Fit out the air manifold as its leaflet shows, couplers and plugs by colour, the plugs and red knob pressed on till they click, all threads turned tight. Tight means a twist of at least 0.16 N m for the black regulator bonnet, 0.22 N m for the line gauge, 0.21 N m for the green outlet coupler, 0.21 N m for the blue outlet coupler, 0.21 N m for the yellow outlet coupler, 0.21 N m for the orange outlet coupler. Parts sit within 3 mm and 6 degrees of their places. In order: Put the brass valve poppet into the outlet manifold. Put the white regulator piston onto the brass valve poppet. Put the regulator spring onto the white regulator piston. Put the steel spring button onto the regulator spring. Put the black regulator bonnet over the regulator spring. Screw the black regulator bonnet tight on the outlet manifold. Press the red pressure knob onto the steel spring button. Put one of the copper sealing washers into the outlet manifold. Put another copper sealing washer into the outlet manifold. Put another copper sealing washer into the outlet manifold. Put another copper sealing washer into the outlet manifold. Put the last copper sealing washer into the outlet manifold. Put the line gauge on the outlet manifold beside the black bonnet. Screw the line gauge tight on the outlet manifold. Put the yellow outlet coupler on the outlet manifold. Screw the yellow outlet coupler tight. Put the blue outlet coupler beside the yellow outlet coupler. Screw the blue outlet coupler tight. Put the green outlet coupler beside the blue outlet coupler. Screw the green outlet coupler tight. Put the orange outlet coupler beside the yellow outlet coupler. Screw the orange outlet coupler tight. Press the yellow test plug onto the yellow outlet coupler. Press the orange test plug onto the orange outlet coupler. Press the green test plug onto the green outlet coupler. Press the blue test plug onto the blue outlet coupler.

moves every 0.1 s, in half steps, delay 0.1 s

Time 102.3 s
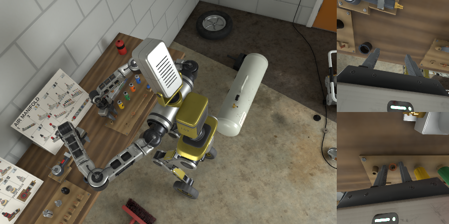C559 R378855456523597495523500597020e424787497 L351822392500600500546500589069e393778334

hold
hold
hold
R500478500
R499456502499500502490
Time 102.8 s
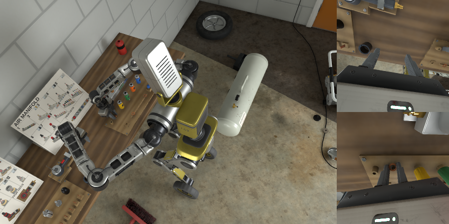C559 R378855456524597495523500597020e424786497 L351822392500600500546500589069e393778334

R500450509500500504490
R500458521501500507490
R499468552503502511500
R500476584505504516500e529458573
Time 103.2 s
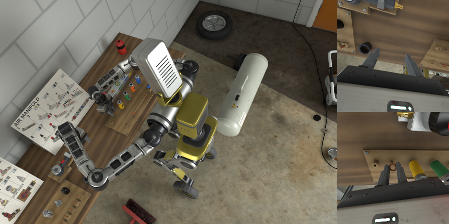C559 R378845459519598495523500597019e427779504 L351822392500600500546500589069e393778334

R499482602506508519500
R500484605506512522500
R500490605507514524500
R500492605509516525500
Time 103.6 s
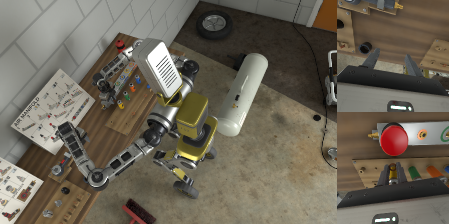C559 R378841481503600499530500595019e437772522 L351822392500600500546500589069e393778334

R499494606509516525500
R498498604508512523500
R501504596508508518500
R500508584508506515500e539496537
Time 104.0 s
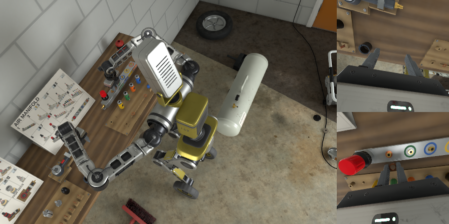C559 R378841504486599506540501592019e449770535 L351822392500600500546500589069e393778334

R500516555506502510500
R500520525505500507500
hold
R500504500
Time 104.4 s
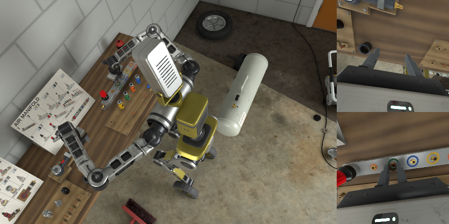C559 R378844514478597510541500591019e452770539 L351822392500600500546500589069e393778334

hold
hold
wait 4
R500500500499500502500
hold
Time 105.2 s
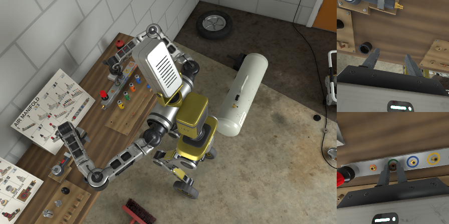C559 R378844514478597510541500591019e452770539 L351822392500600500546500589069e393778334

hold
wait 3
R499500502
R498500504
R499500502
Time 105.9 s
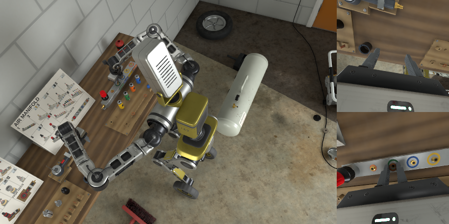C559 R378844514478597510541500591019e452770539 L351822392500600500546500589069e393778334

hold
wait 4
R500504500
R498510499
R498516499
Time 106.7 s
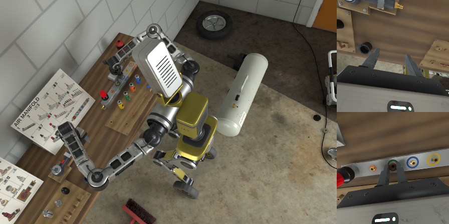C559 R378845514478597510541500591019e452771539 L351822392500600500546500589069e393778334

R500518500
R500516500
R500512500502500501500
hold
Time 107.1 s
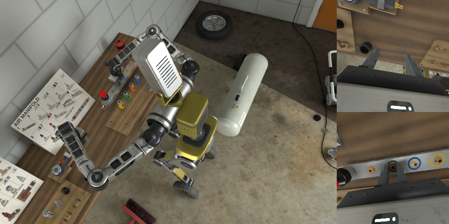C559 R378848514477597510541500591019e451772539 L351822392500600500546500589069e393778334

hold
R500500500500500500511
hold
hold
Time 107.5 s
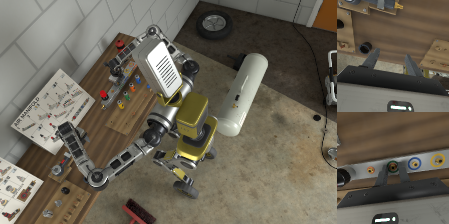C559 R378848514477597510541500591030e451772539 L351822392500600500546500589069e393778334

hold
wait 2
R500482500
R501462498498500499503
R504446493497500496500
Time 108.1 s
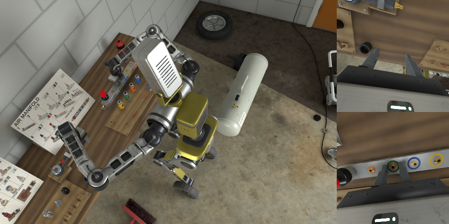C559 R378844514477597510541500591032e452770539 L351822392500600500546500589069e393778334

R509442484498500495500
R519448460497500494500
R532462436496500491500
R539478423495500488500e490472476
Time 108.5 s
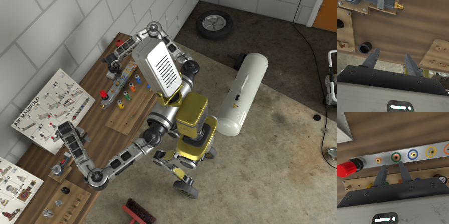C559 R382834505482598508541500591033e453765537 L351822392500600500546500589069e393778334

R541488420494504485500
R543496421492524485500
R544500419491546486500
R542506418492568489500
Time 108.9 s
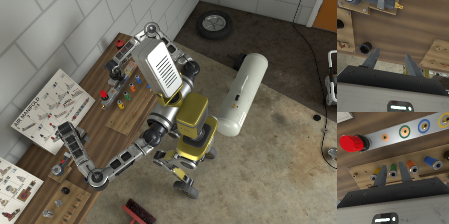C559 R391832488493600504557500582033e448761531 L351822392500600500546500589069e393778334

R541510420491582491500e480478462
R540514422491596495500e483474459
R540520422492604498500e484474457
R540528422496604500500e482476449
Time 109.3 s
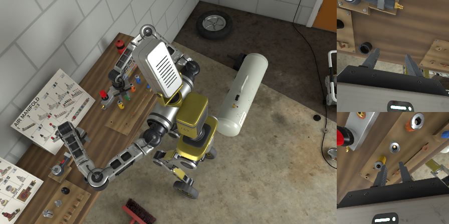C559 R400835470499600501596501527033e444755521 L351822392500600500546500589069e393778334

R538536430498596499500e480478441
R529548447498582499500
R517554468500566500500
R508548486500542500500
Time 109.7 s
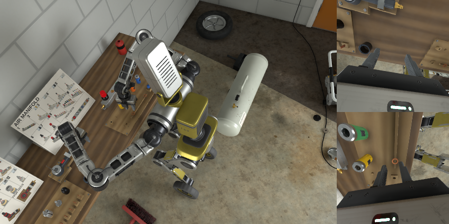C559 R406845458500600501594500466033e439753510 L351822392500600500546500589069e393778334

R502534496500522500500
R500516500
hold
R500500500
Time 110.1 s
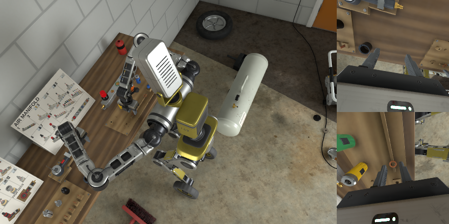C559 R407850458500600501590500457033e438754508 L351822392500600500546500589069e393778334

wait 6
R498510499
R498518499
R500520500
R500518500
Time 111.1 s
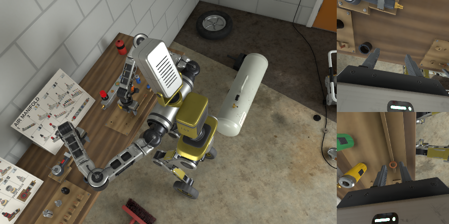C559 R406852458500600501590500457033e437756508 L351822392500600500546500589069e393778334

hold
hold
R500500500
R502500501499500502484
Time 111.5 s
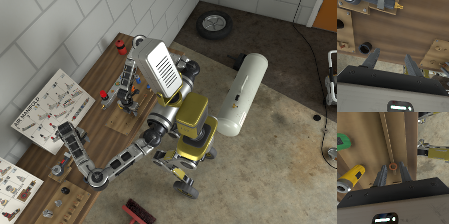C559 R406854458500600501590500457033e436756507 L351822392500600500546500589069e393778334

hold
R500500500
hold
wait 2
R500478500500498500500
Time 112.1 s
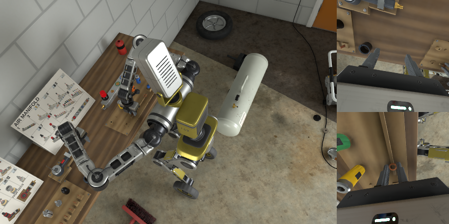C559 R406854458499600500590501457021e436756508 L351822392500600500546500589069e393778334

R498454504500494500490
R494432519501492498500
R487424541501492498500
R479434564498492499500e541480550
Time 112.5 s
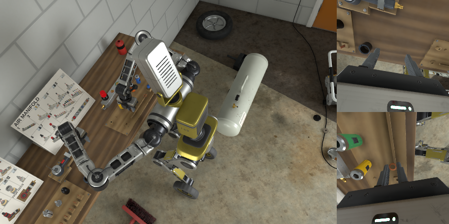C559 R405841462500600501592501462021e442751514 L351822392500600500546500589069e393778334

R475452580500490500500e539492553
R472472589500490500500e532508554
R469486595500490500500e527516551
R470498597501490498500
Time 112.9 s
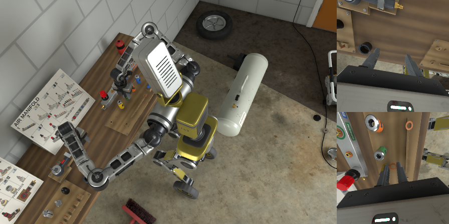C559 R399833481500600499595500469021e450752525 L351822392500600500546500589069e393778334

R468504597503492499500
R468510597502492501500
R468516597500490500500
R469520595500490500500
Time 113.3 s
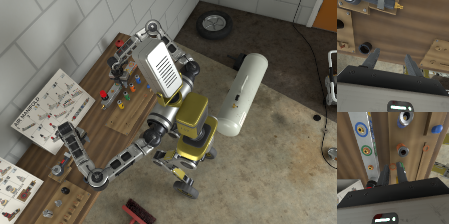C559 R392835502500600500597500475021e453759534 L351822392500600500546500589069e393778334

R470522593502490501500
R472526589502490501500
R474528582500492500500e496530512
R480526558500494500500e494524506
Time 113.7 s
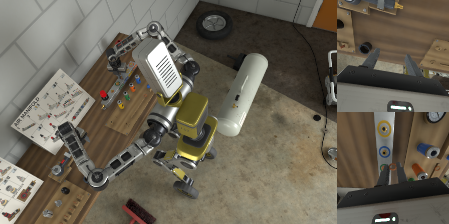C559 R386841522500600500598499482021e454766538 L351822392500600500546500589069e393778334

R486522534502494501500e495516502
R494512515
hold
R500500500
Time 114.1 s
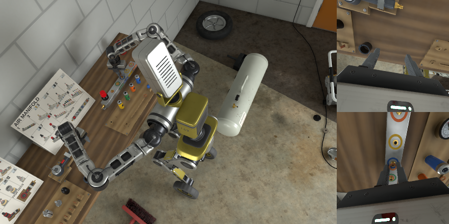C559 R385844527500600500599500485021e453768538 L351822392500600500546500589069e393778334

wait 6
R500504500
R500508500
R500514500
R500518500
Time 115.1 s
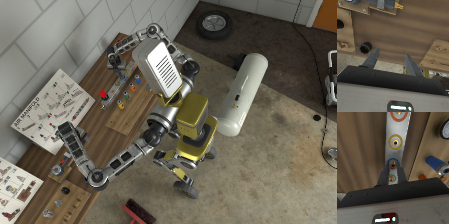C559 R385846527500600500599500485021e452769538 L351822392500600500546500589069e393778334

R500518500
R500516500
R501510498
R500504500
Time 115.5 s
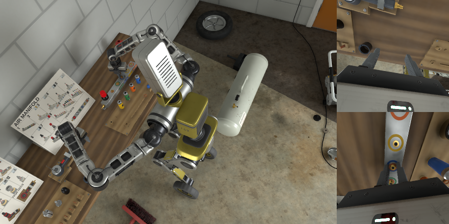C559 R385849526500600500599500485021e452771539 L351822392500600500546500589069e393778334

hold
R500500500
R500500500500500500510
hold
hold
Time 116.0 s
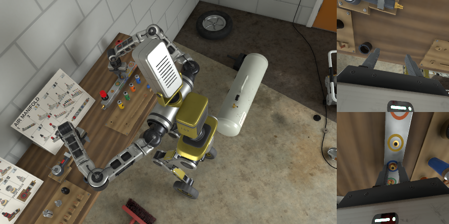C559 R385849526500600500599500485031e452771539 L351822392500600500546500589069e393778334

hold
R504478497500504500500
R510454490500510500500
R532442470500512500503
R555442448500514500500
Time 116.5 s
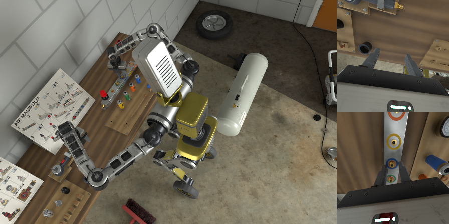C559 R386843525500600500598500480031e455766539 L351822392500600500546500589069e393778334

R572450434500514500500e547444505
R580462427500514500500e545448501
R582478424498516499500e540460501
R582492424498516499500e531468497
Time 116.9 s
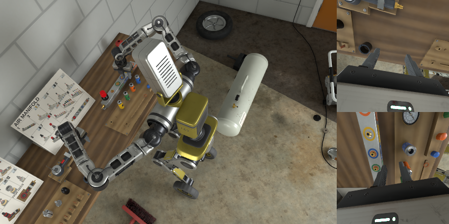C559 R402833510499600501595501470034e465755540 L351822392500600500546500589069e393778334

R582510424498516499500e520474493
R577528428498516499500e506480489
R564554441499514497500
R549574456499514497500
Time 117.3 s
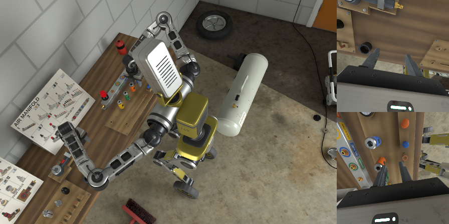C559 R419836494499600500591501459034e466750538 L351822392500600500546500589069e393778334

R528568474498512499500e467526498
R512550491500508500500e477536508
R504526497e490526510
hold
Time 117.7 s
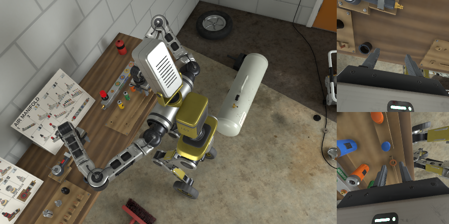C559 R424850490500600501588500452034e461756538 L351822392500600500546500589069e393778334

hold
hold
hold
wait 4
R500510500
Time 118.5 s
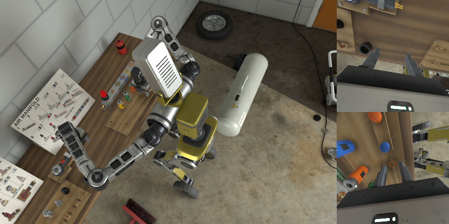C559 R424850490500600500588500452034e461756538 L351822392500600500546500589069e393778334

R500520500
R500522500
R498518499e493518508
hold
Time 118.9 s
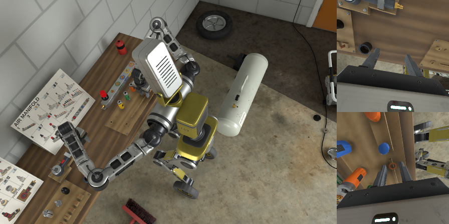C559 R424854490500600500588500452034e459759539 L351822392500600500546500589069e393778334

hold
R500500500
R500500500500500500484
hold
hold
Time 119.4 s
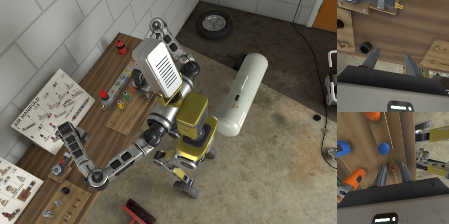C559 R424854490500600500588500452021e459760539 L351822392500600500546500589069e393778334

hold
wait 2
R500478500500498500500
R498452504500496500490
R490430518500494500500
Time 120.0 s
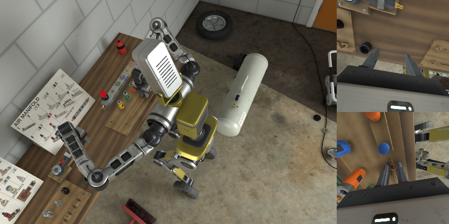C559 R424851490500600500588500453021e462758540 L351822392500600500546500589069e393778334

R478420532500492500500
R465428552500490500500
R454446568500490500500
R448468579500490500500e516508513
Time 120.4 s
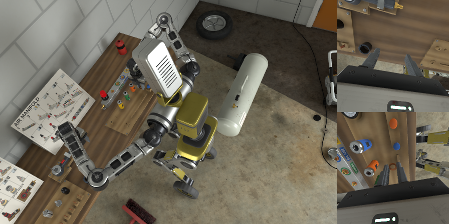C559 R418835498499600500591501459021e470756543 L351822392500600500546500589069e393778334

R445484584500492500500e504512509
R444498586500492500500e493520508
R444508586502490501500
R443518585502490501500
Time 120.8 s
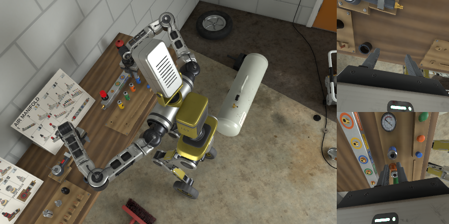C559 R406832517500600499594500465021e470760545 L351822392500600500546500589069e393778334

R444526583502492501500
R447534576502492501500
R454540568502490501500
R468540546502492501500
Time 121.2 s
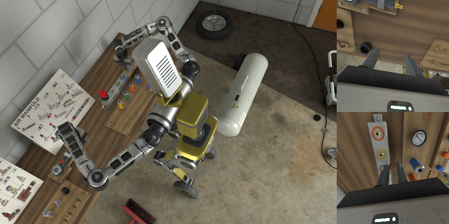C559 R395838534500600499596500471021e463768546 L351822392500600500546500589069e393778334

R482532524502496501500
R493518508
R497506501
R500502500500498500500
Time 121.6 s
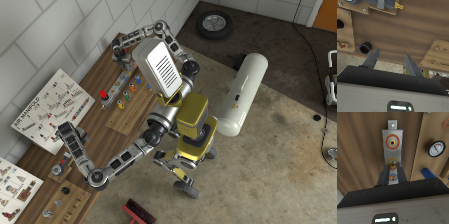C559 R392844539500600500597500474021e461771545 L351822392500600500546500589069e393778334

R500500500
hold
hold
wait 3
R498504499
